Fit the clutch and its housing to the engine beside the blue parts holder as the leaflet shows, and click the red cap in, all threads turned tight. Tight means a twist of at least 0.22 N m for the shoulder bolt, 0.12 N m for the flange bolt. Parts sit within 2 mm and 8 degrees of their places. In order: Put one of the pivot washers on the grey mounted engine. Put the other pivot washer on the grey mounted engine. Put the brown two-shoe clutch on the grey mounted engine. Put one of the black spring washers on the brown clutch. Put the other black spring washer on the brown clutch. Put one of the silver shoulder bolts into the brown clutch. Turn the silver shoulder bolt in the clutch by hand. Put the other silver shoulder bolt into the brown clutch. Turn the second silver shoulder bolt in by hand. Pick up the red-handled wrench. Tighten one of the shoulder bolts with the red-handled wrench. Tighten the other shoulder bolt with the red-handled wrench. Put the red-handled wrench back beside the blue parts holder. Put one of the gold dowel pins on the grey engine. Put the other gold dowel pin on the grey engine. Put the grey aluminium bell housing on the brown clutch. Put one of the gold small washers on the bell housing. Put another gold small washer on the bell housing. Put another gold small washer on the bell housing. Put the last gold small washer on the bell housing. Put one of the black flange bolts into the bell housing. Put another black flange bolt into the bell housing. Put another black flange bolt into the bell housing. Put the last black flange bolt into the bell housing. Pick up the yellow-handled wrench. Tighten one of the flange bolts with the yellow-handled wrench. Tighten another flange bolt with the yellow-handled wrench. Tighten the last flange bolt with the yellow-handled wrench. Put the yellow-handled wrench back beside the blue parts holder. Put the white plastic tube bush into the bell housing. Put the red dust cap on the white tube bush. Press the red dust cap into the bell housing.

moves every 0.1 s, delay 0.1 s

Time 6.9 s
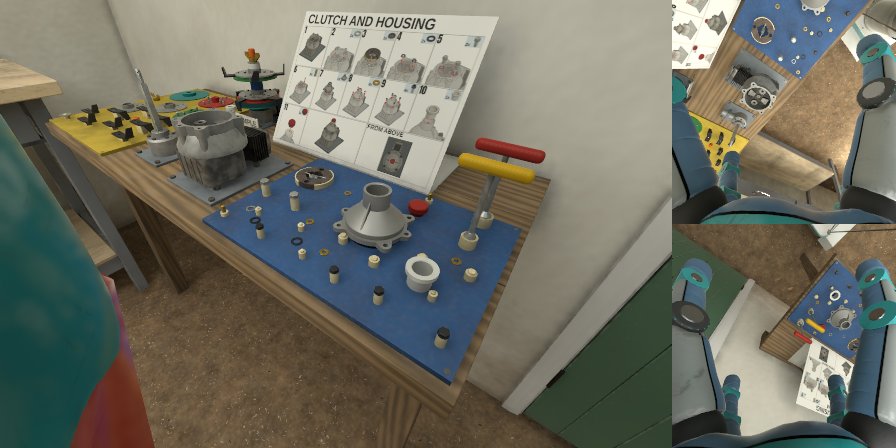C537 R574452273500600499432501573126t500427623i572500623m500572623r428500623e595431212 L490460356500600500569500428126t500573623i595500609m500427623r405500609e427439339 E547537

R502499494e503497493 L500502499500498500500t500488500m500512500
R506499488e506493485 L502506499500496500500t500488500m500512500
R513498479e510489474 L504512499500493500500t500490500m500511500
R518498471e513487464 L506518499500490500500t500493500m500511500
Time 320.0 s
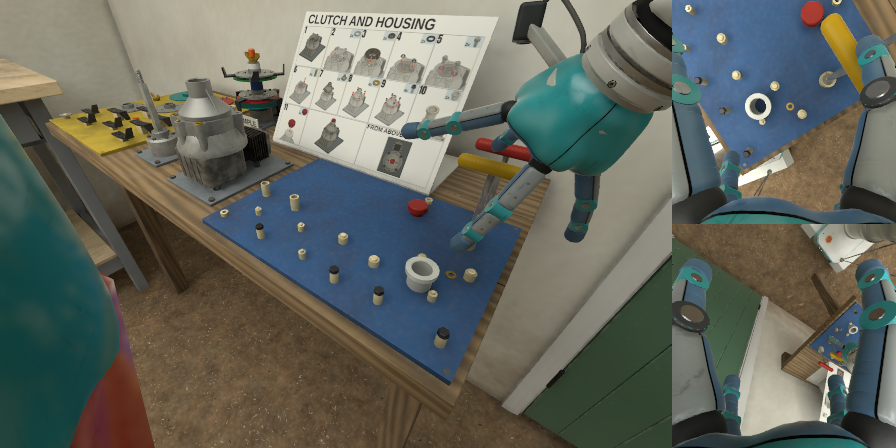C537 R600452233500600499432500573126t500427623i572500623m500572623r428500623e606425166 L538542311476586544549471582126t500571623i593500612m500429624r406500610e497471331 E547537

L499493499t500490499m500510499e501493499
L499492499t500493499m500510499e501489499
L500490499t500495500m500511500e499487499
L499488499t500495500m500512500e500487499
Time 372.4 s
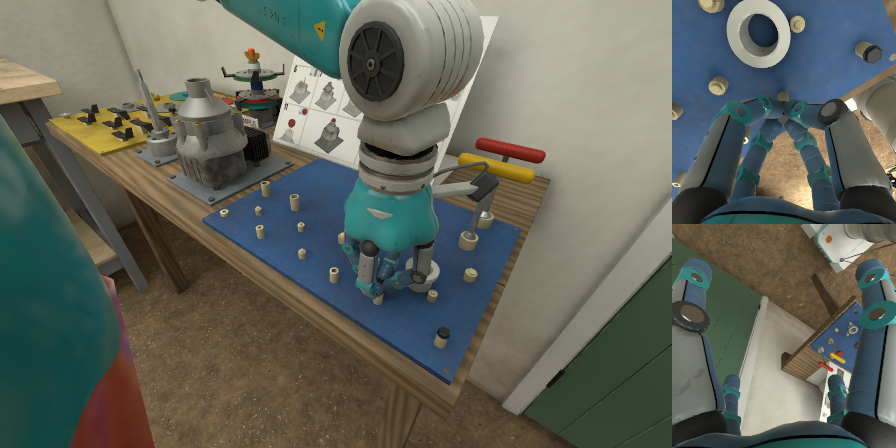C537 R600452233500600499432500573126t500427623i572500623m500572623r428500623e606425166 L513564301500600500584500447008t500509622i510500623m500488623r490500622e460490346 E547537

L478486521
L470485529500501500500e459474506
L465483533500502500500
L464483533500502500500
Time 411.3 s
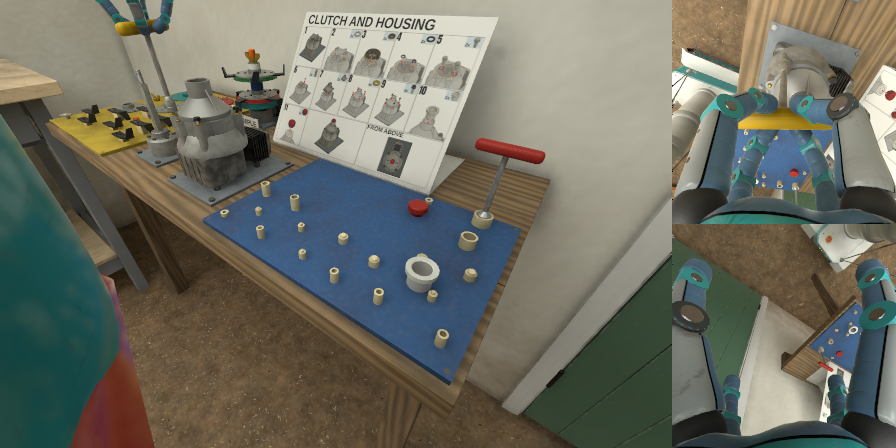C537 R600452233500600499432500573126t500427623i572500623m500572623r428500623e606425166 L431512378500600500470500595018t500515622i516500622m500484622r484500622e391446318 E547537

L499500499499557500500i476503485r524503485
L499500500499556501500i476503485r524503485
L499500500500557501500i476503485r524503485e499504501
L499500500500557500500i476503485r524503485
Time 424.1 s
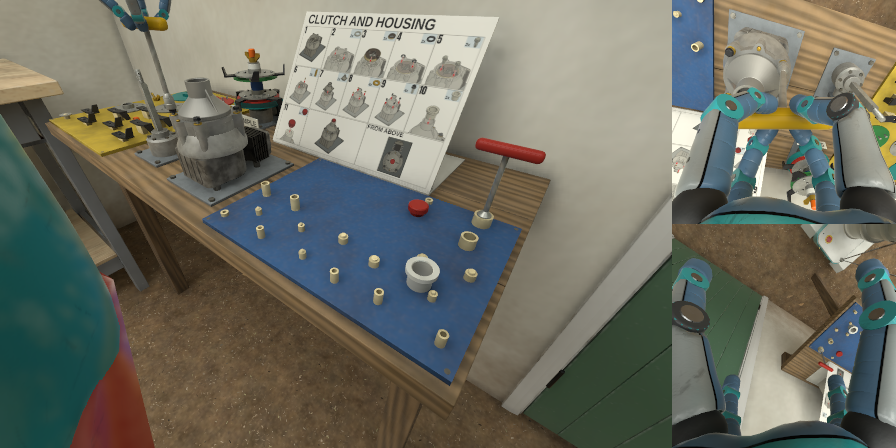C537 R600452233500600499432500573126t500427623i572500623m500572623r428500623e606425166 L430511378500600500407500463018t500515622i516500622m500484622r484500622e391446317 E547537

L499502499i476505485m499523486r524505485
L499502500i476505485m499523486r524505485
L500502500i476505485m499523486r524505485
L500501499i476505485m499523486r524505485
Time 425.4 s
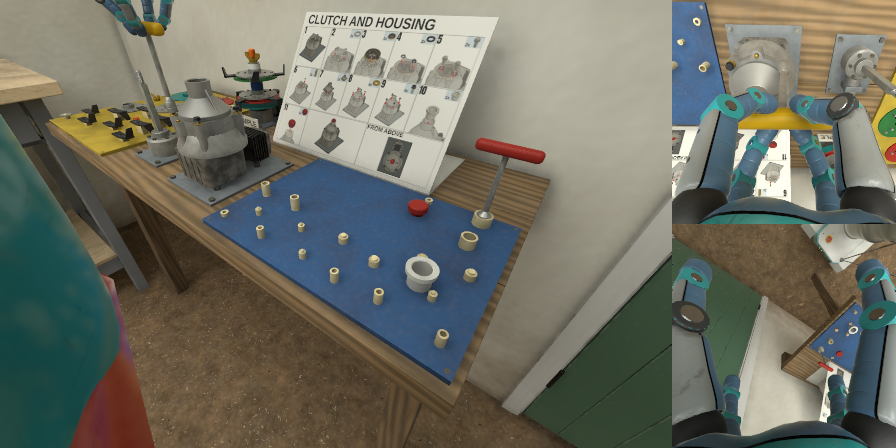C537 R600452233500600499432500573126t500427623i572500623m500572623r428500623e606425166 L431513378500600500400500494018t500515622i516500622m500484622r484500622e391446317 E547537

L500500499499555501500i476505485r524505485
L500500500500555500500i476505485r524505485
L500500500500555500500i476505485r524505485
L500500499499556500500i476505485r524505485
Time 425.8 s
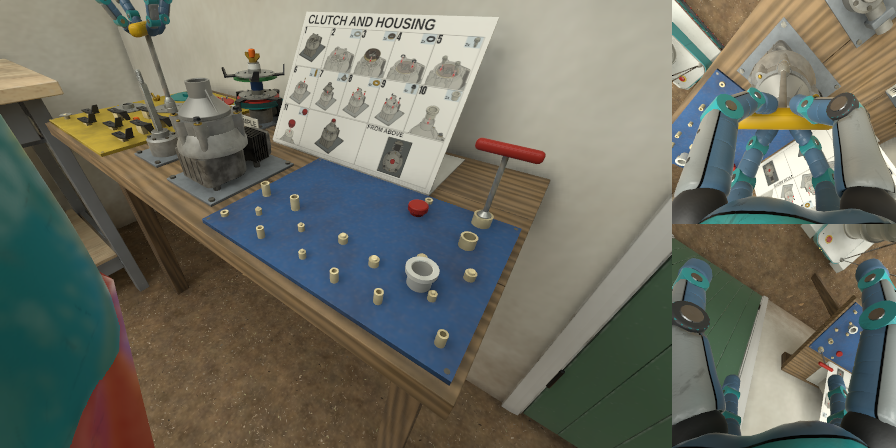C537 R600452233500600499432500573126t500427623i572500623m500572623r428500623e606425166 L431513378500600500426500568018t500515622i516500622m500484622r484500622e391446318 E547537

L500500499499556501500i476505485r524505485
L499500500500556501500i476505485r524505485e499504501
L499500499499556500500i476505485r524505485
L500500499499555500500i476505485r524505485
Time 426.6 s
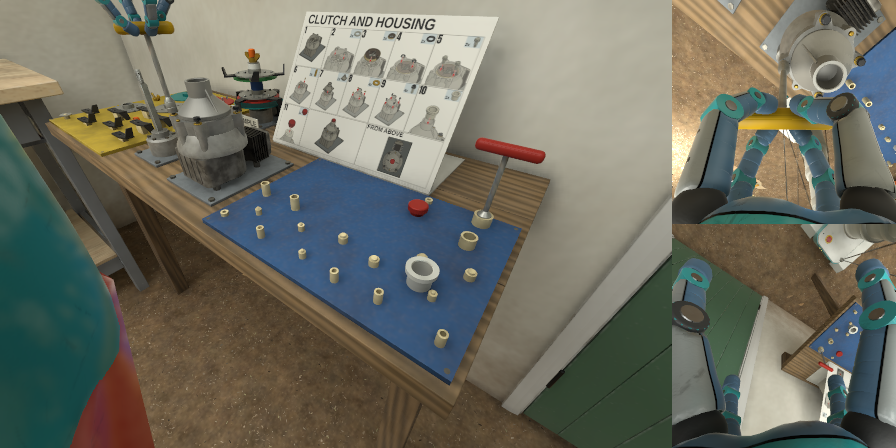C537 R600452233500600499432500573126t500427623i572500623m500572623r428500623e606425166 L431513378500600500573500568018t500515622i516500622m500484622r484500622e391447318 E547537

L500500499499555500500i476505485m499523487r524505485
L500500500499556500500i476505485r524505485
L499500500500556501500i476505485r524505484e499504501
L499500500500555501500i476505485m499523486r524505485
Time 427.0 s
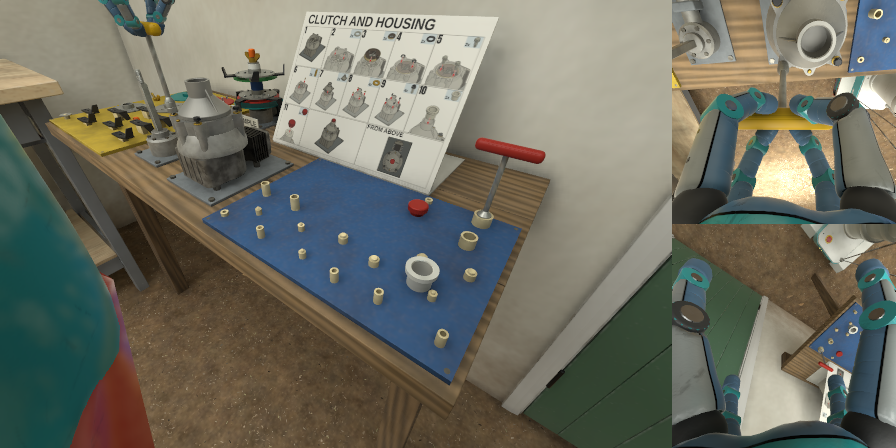C537 R600452233500600499432500573126t500427623i572500623m500572623r428500623e606425166 L431513378500600500600500493018t500515622i516500622m500484622r484500622e391446318 E547537

L499500500499555500500i476505485m499523486r524505485
L499500500499556500500i476505485m499523486r524505485
L500500500500556501500i476505485m499523486r524505485
L500500499500555501500i476505485m499523486r524505485
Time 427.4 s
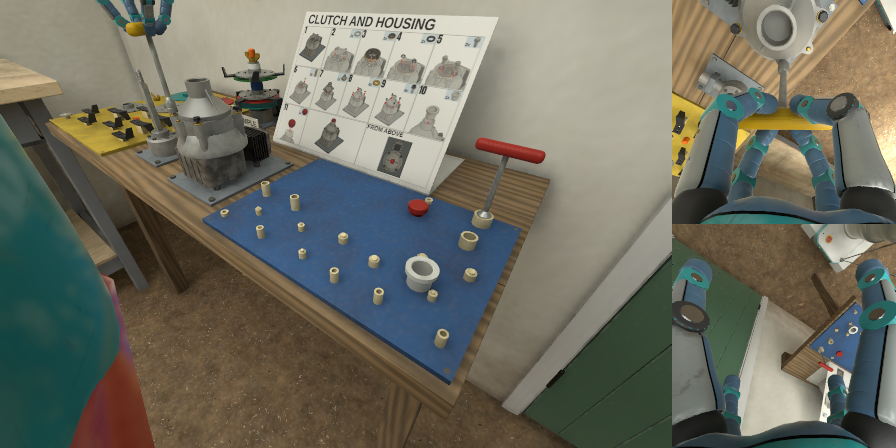C537 R600452233500600499432500573126t500427623i572500623m500572623r428500623e606425166 L431513378500600500563500423018t500515622i516500622m500484622r484500622e390447318 E547537

L499500500499552500500i476505485m499523486r524505485
L499500500499543500500i476505485m499523486r524505485
L500500500500531500500i476505485m499522486r524505485
L500500499500514500500i476505485m499522486r524505485
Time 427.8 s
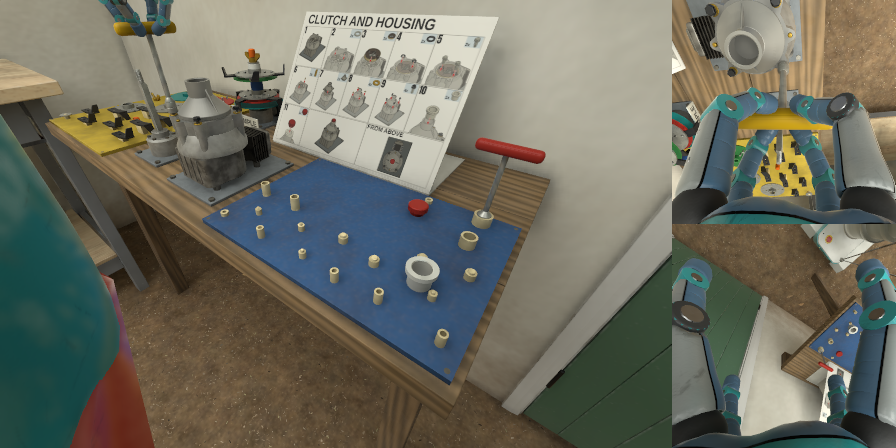C537 R600452233500600499432500573126t500427623i572500623m500572623r428500623e606425166 L431513378500600500494500400018t500515622i516500622m500484622r484500622e391447318 E547537

L499500500500500500500i476505485m499522487r524505485
L499497500500494500500i476505485m499522487r524505485
L500495500500492500500i476505485m499522487r524505485
L500494500500479500500i476505485m499522487r524505485
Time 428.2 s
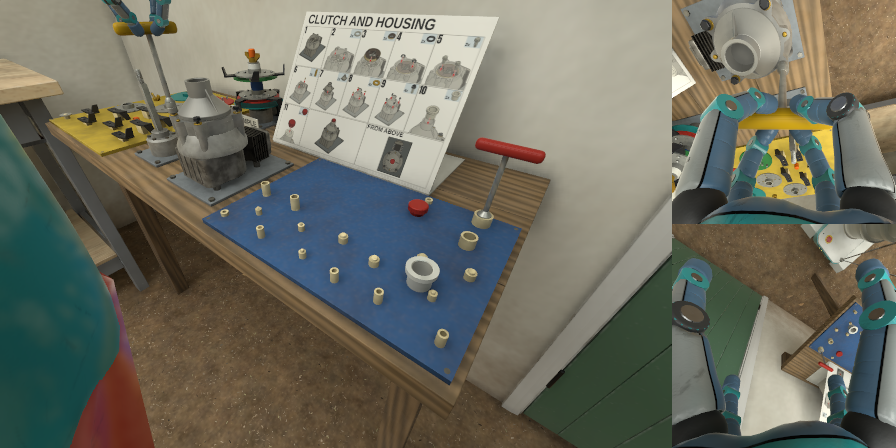C537 R600452233500600499432500573126t500427623i572500623m500572623r428500623e606425166 L431513378500600500485500401018t500515622i516500622m500484622r484500622e390447318 E547537

L500495499501464500500i476505485m499522487r524505485
L500497499501452500500i476505485m499522487r524505485e499502500
L499498500501446499500i476505485m499522487r524505485
L500498500501443499500i476505485m499522487r524505485
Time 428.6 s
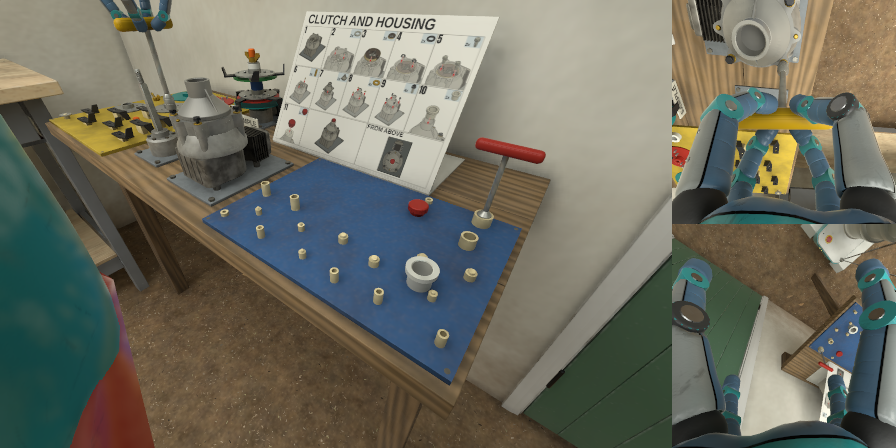C537 R600452233500600499432500573126t500427623i572500623m500572623r428500623e606425166 L431511378499600500532500405018t500515622i516500622m500484622r484500622e390447318 E547537

L499499499500442500500i476505485m499522487r524505485
L500499499500443500500i476505485m499522487r524505485
L500498500501443499500i476505485m499522487r524505485
L499498500501443499500i476505485m499522487r524505485
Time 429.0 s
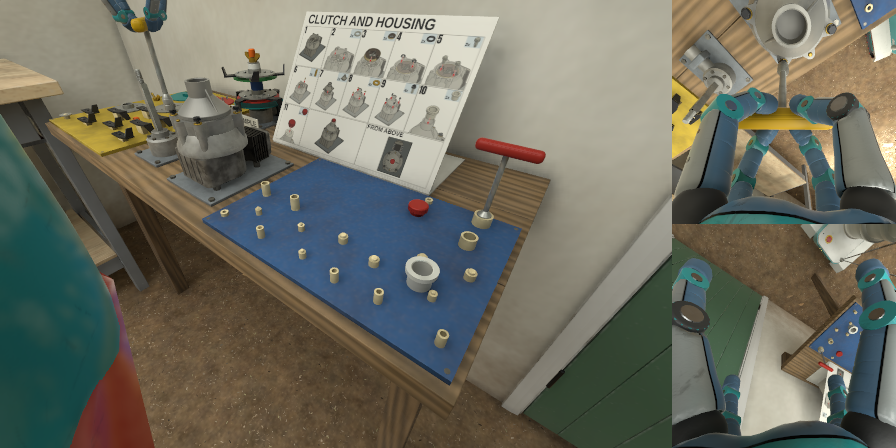C537 R600452233500600499432500573126t500427623i572500623m500572623r428500623e606425166 L431511378499600499592500461018t500515622i516500622m500484622r484500622e391447318 E547537

L499498499501442500500i476505485m499522487r524505485e499502500
L499499499501442500500i476505485m499522487r524505485
L500499500501443499500i476505485m499522487r524505485
L499499500500443499500i476505485m499522487r524505485
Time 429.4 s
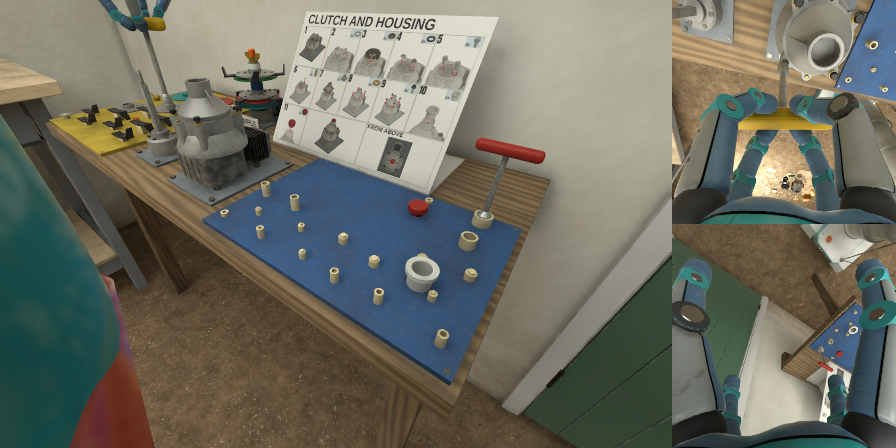C537 R600452233500600499432500573126t500427623i572500623m500572623r428500623e606425166 L431511378500600500590500544018t500515622i516500622m500484622r484500622e390447318 E547537

L499498499500442500500i476505485m499522487r524505485
L500498499500442500500i476505485m499522487r524505485
L500498499501443500500i476505485m499522487r524505485
L499498500501443500500i476505485m499522487r524505485
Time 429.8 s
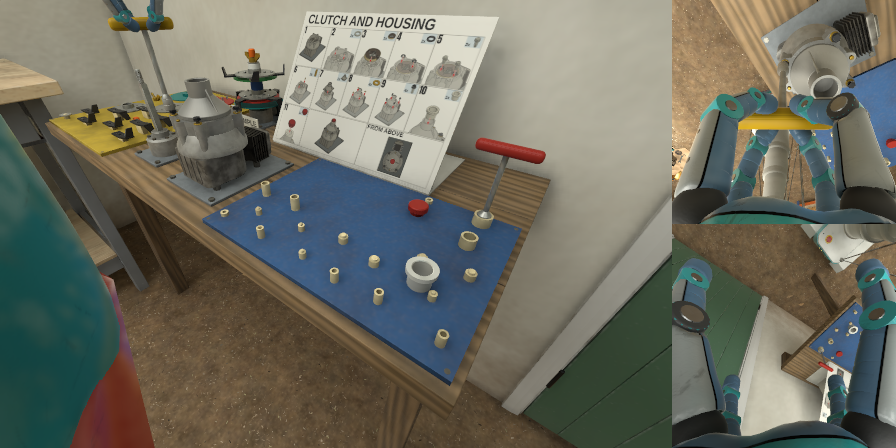C537 R600452233500600499432500573126t500427623i572500623m500572623r428500623e606425166 L431511378500600499526500596018t500515622i516500622m500484622r484500622e391446317 E547537

L499499499501442500500i476505485m499522487r524505485e499502500
L500499500501442499500i476505485m499522487r524505485
L500498500500443499500i476505485m499522487r524505485
L499498499500443499500i476505485m499522487r524505485
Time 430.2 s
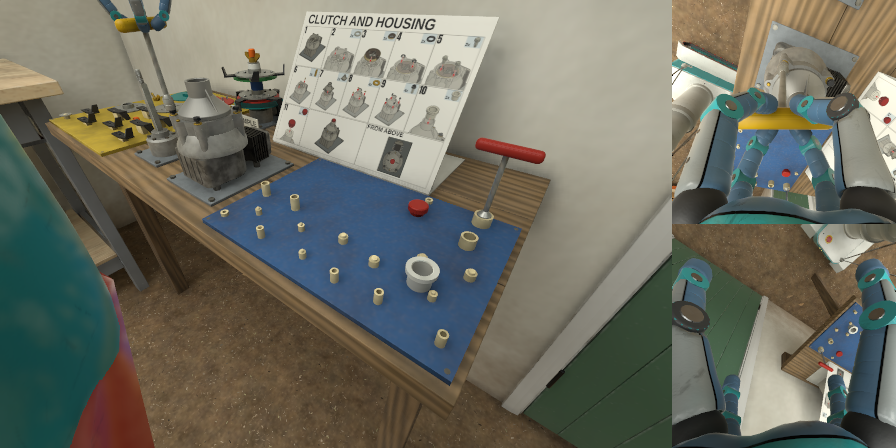C537 R600452233500600499432500573126t500427623i572500623m500572623r428500623e606425166 L431511378500600500445500584018t500515622i516500622m500484622r484500622e390446317 E547537

L500498499500442500500i476505485m499522487r524505485
L499499499501442500500i476505485m499522487r524505485
L500499500501445500500i476505485m499522487r524505485
L499498500500455499500i476505485m499522487r524505485
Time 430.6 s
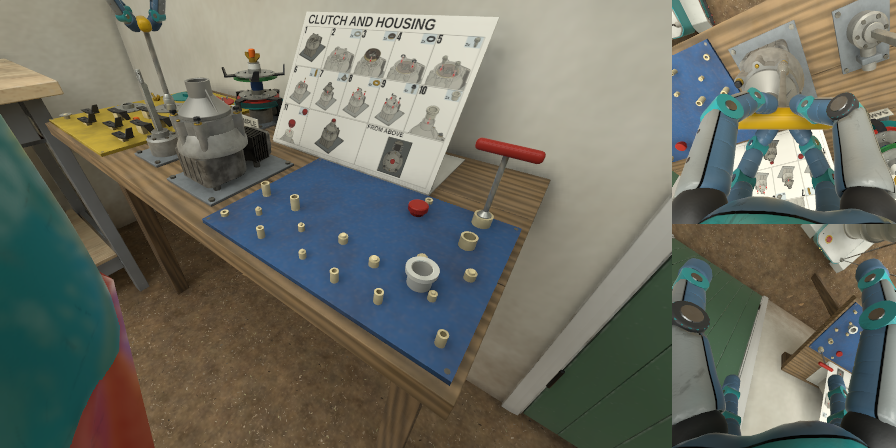C537 R600452233500600499432500573126t500427623i572500623m500572623r428500623e606425166 L430511378500600500401500514018t500515622i516500622m500484622r484500622e391445317 E547537

L500498500500467499500i476505485m499522487r524505485e499503500
L500499499500482500500i476505485m499522487r524505485
L500499499500494500500i476506485m499522487r524505485
Li476506485m499522487r524505485
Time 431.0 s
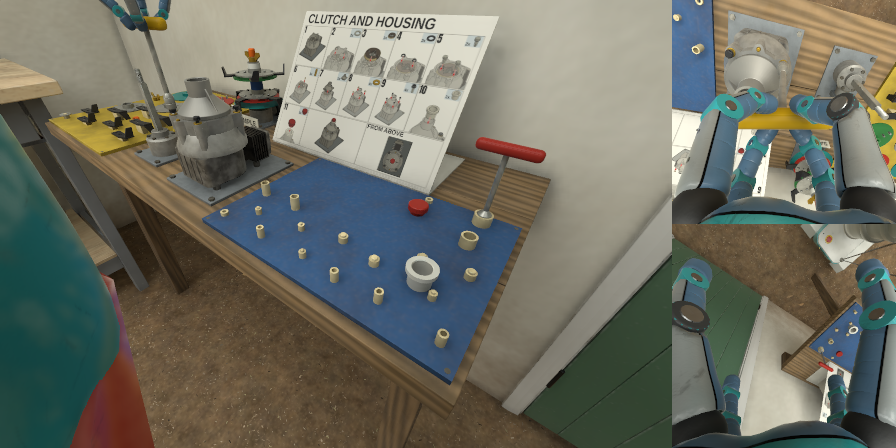C537 R600452233500600499432501573126t500427623i572500623m500572623r428500623e606425166 L430511378500600500407500464018t500515622i516500622m500484622r484500622e391446317 E547537

Li476506485m499522487r524505485
Li476506485m499522487r524505485
Li476506485m499522487r524506485
Li476506485m499522487r524506485
L499500499i476506485m499522487r524506485
L499501499i476506485m499522487r524506485
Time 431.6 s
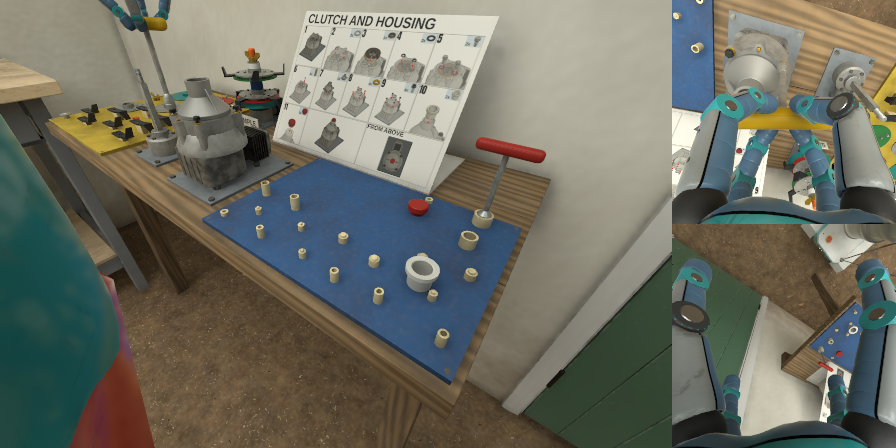C537 R600451233500600499432500573126t500427623i572500623m500572623r428500623e606425166 L430511378500600500407500464018t500515622i516500622m500484622r484500622e391446317 E547537

L499502500i476506485m499522487r524506485
L500503500i476506485m499522488r524506485
Li476506485m499521488r524506485
L499500499i476506485m499522487r524506485
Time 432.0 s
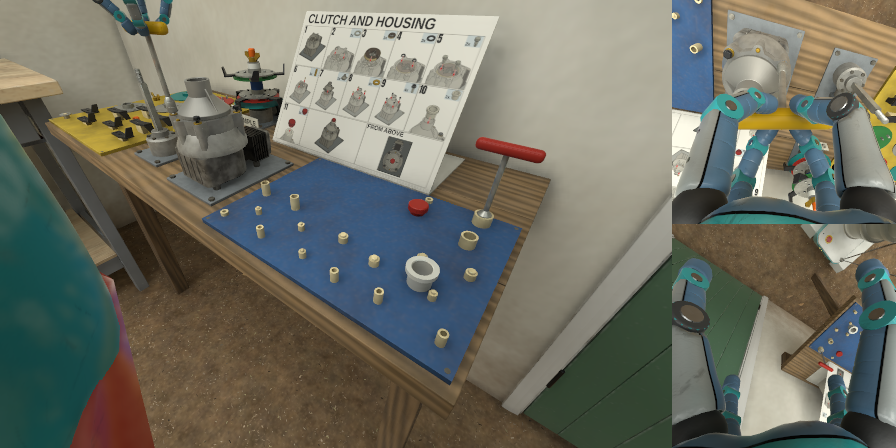C537 R600451233500600499432500573126t500427623i572500623m500572623r428500623e606425166 L430513378500600500407500464018t500515622i516500622m500484622r484500622e391446317 E547537

L499500499500499500500i476506485m499522487r524506485
Li476506485m499522487r524506485
Li476506485m499522487r524506485
L499500500500502500500i476506485m499522487r524506485
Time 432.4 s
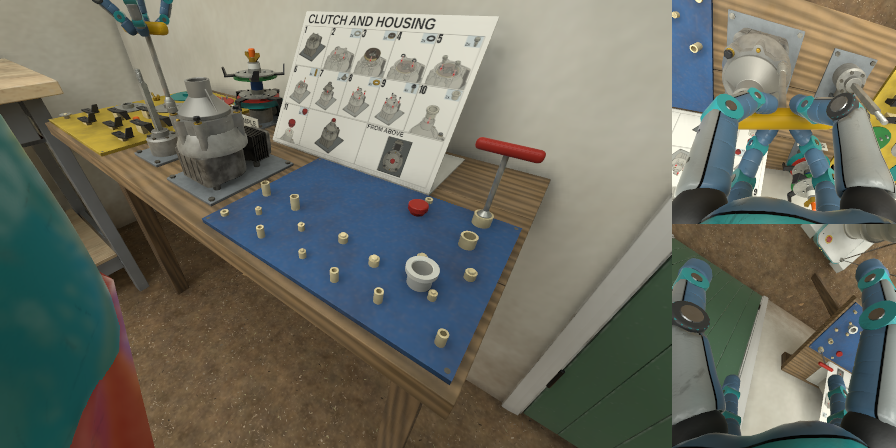C537 R600452233500600499432500573126t500427623i572500623m500572623r428500623e606425166 L430513378500600500407500463018t500515622i516500622m500484622r484500622e391446317 E547537

L499500500500511500500i476506485m499522487r524506485
L499499500500523501500i476506485m499522487r524506485
L500499499500537501500i476506485m499522487r524506485
L501499499500548500500i476506485m499522487r524506485
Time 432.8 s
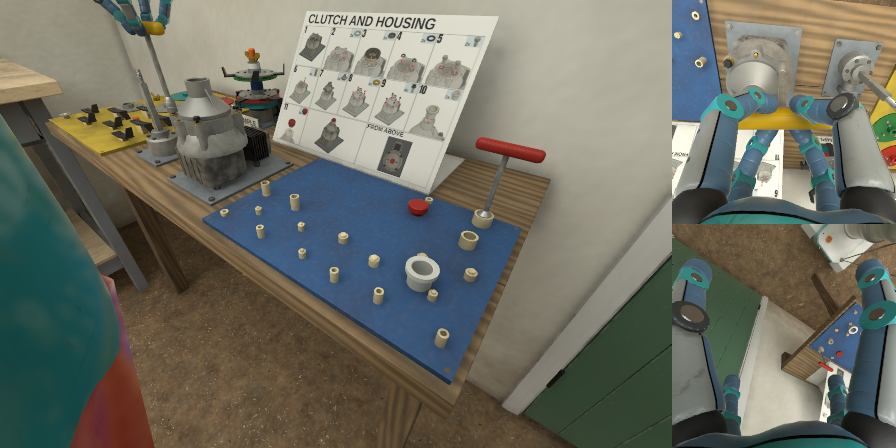C537 R600451233500600499432500573126t500427623i572500623m500572623r428500623e606425166 L430513378500600500401500486019t500515622i516500622m500484622r484500622e391446317 E547537

L500499500499554500500i476506485m499522487r524506485
L500500500499555501500i476506485m499522487r524506485
L500500500500555501500i476506485m499522487r524506485
L500500499500556500500i476506485m499521487r524506485
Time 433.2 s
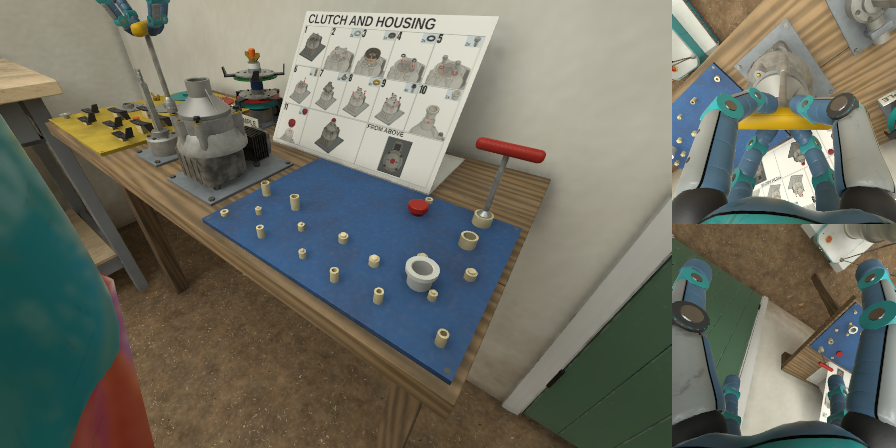C537 R600451233500600499432500573126t500427623i572500623m500572623r428500623e606425166 L431513378500600500420500560018t500515622i516500622m500484622r484500622e391446318 E547537

L499500499499556500500i476506485m499521487r524506485
L499500500499555501500i476506485m499521487r524506485e499504501
L500500500500555501500i476506485m499521488r524506485
L500500500500556500500i476506485m499521488r524506485
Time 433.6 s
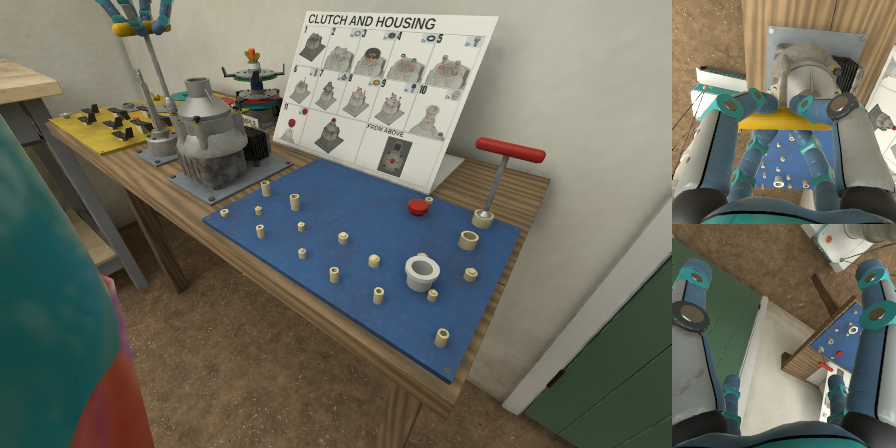C537 R600452233500600499432500573126t500427623i572500623m500572623r428500623e606425166 L431513378500600500489500599019t500515622i516500622m500484622r484500622e391446318 E547537

L499500499499556500500i476506485m499521488r524506485
L499500499499555501500i476506485m499521488r524506485
L499500500499555501500i476506485m499521488r524506485
L499500500499556500500i476506485m499521488r524506485
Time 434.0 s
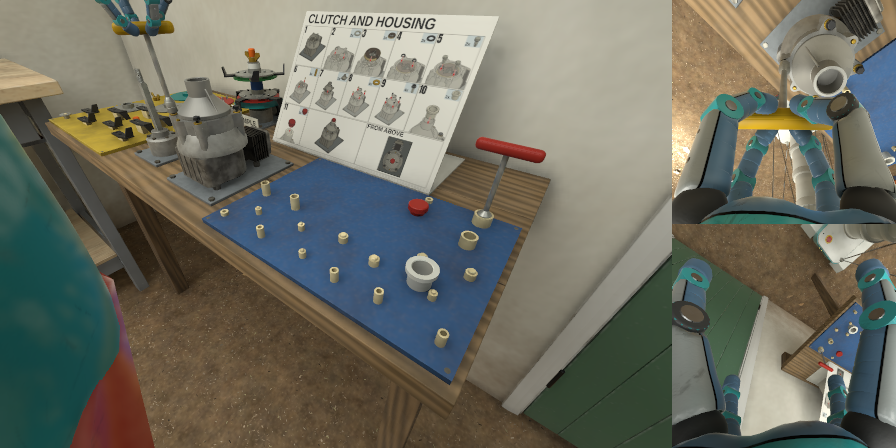C537 R600451233500600499432500573126t500427623i572500623m500572623r428500623e606425166 L431513378500600500565500576019t500515622i516500622m500484622r484500622e391446318 E547537

L499500500500556500500i476506485m499521487r524506484
L499500499500555500500i476506485m499521487r524506484
L499500499499555501500i476506485m499521488r524506485e499503501
L499500500499555501500i476506485m499521488r524506485
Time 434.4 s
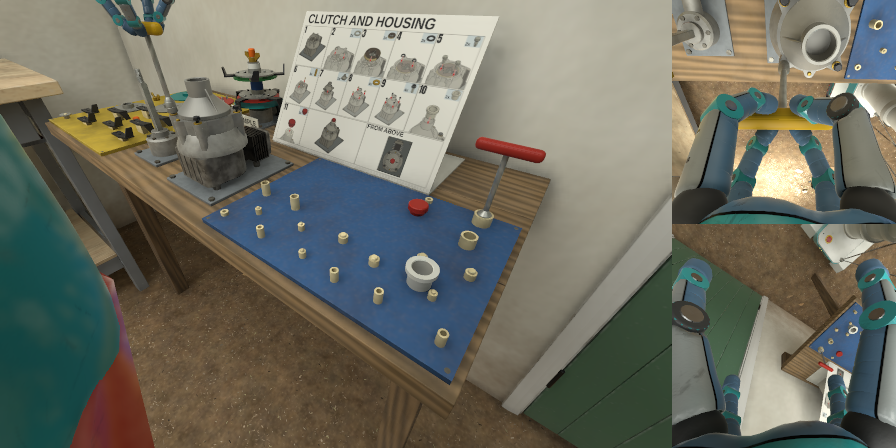C537 R600451233500600499432500573126t500427623i572500623m500572623r428500623e606425166 L431513378500600500600500504019t500515622i516500622m500484622r484500622e391446318 E547537

L500500500500556500500i477506485m499521488r524506485
L499500499500556500500i477506485m499521488r524506485
L499500500500555501500i477506486m499521488r524506485
L499500500499555501500i477506486m499521488r524506485
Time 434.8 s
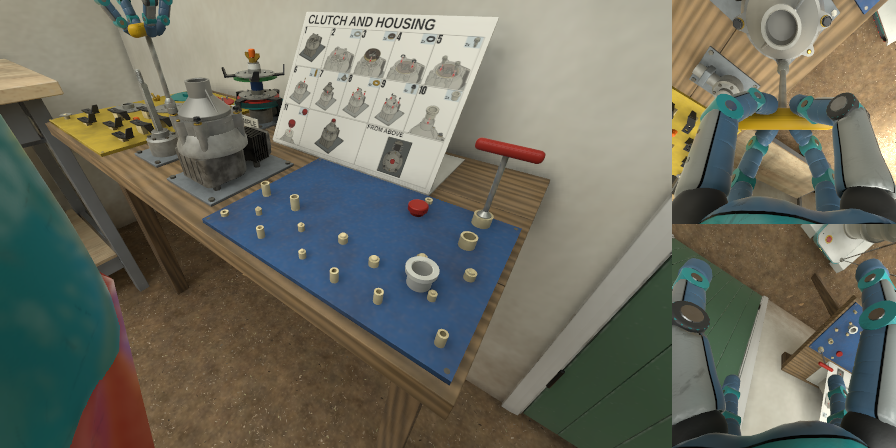C537 R600452233500600499432500573126t500427623i572500623m500572623r428500623e606425166 L431513378500600500571500429019t500515622i516500622m500484622r484500622e390447318 E547537

L500500500499555501500i477506486m499521488r524506485
L500500500499553500500i477506486m499521488r524506485e499503500
L499500500500543500500i477506486m499521488r524506485
L499500500500530500500i477506486m499521488r524506485
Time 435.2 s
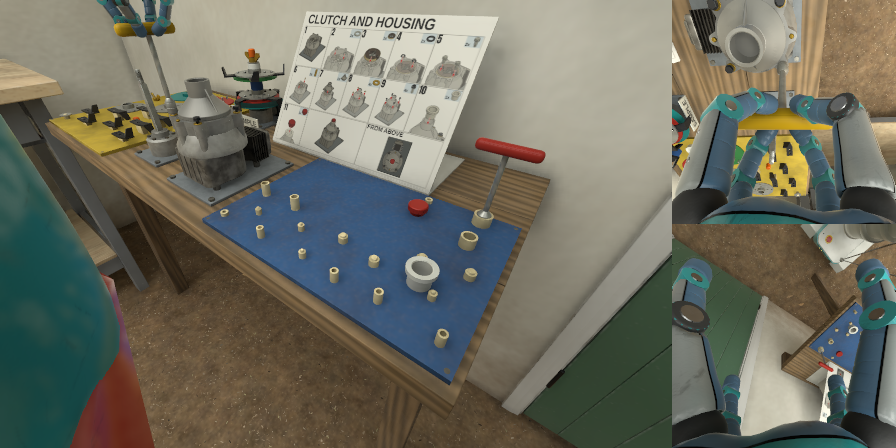C537 R600452233500600499432500573126t500427623i572500623m500572623r428500623e606425166 L431513378500600500501500400019t500515622i516500622m500484622r484500622e390447318 E547537

Li477506486m499521488r524506485
L500499500500500500500i477506486m499521488r524506485
L500497500500495500500i477506486m499521488r524506485
L499495500500492500500i477506486m499521488r524506485
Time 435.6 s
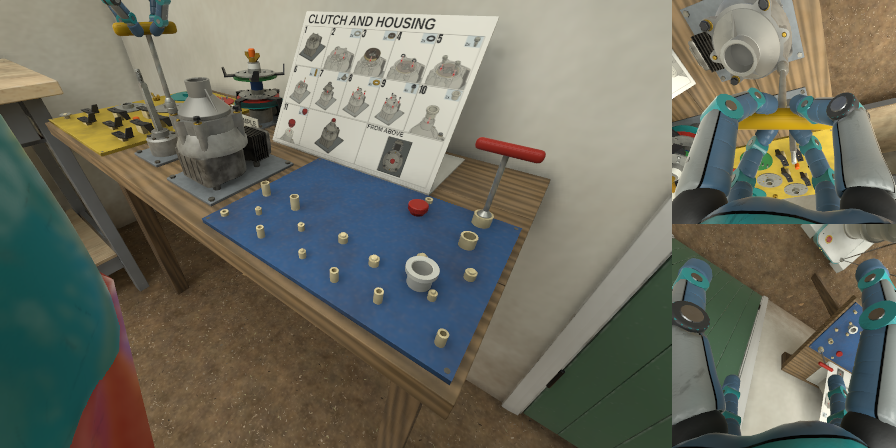C537 R600452233500600499432500573126t500427623i572500623m500572623r428500623e606425166 L431513378500600500485500401019t500515622i516500622m500484622r484500622e390447318 E547537

L499494500500479500500i477506486m499521488r524506485
L500495499501464500500i477506486m499521488r524506485
L500497499501452500500i477506486m499521488r524506485
L500498500501446499500i477506486m499521488r524506485
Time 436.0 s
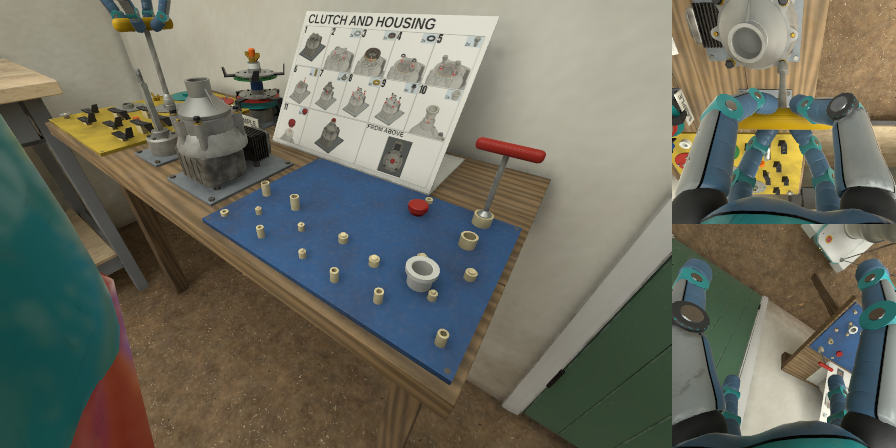C537 R600451233500600499432500573126t500427623i572500623m500572623r428500623e606425166 L431511378499600500523500403019t500515622i516500622m500484622r484500622e390447318 E547537

L499498500501443499500i477506486m499521488r524506485
L499498500500443499500i477506486m499521488r524506485e500501501
L499498499500443500500i477506486m499521488r524506485
L500499499501443500500i477506486m499521488r524506485
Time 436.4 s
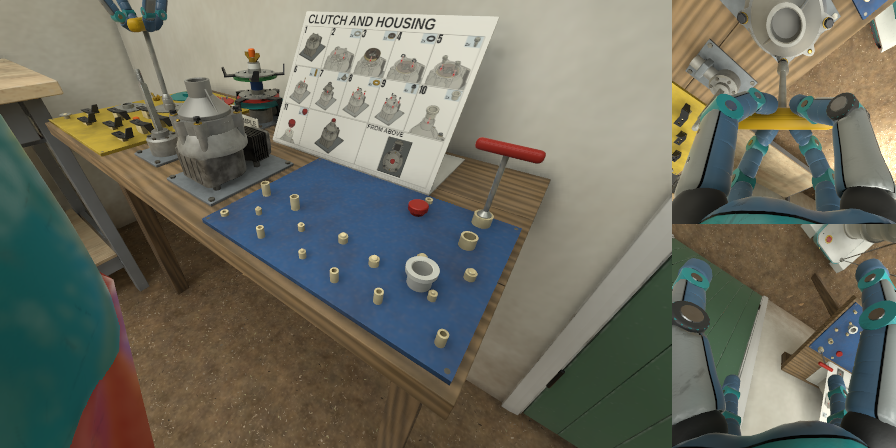C537 R600452233500600499432500573126t500427623i572500623m500572623r428500623e606425166 L430511378500600500588500452019t500515622i516500622m500484622r484500622e390447317 E547537

L500499499501442500500i477506486m499521488r524506485
L500498500501442499500i477506486m499521488r524506485
L499498500501442499500i477506486m499521488r524506485e499502500
L499499499500443500500i477506486m499521488r524506485
